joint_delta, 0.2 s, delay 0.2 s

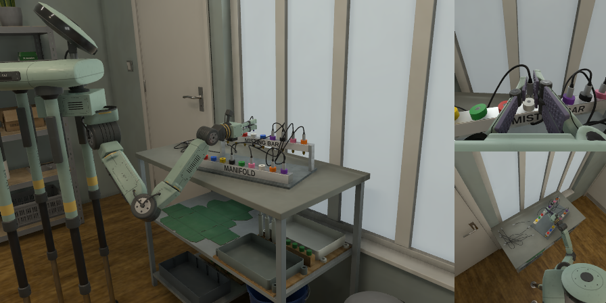R joints 54 44 -56 119 -122 43 -5, 837 97 981, 77 63 2, 63 -77 0, 11. Torso joints 573. Base. Camera 677 -1476 1313, 3 96 -27, 100 -4 -4

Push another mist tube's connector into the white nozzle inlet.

R496502500497496499501490 B500500500
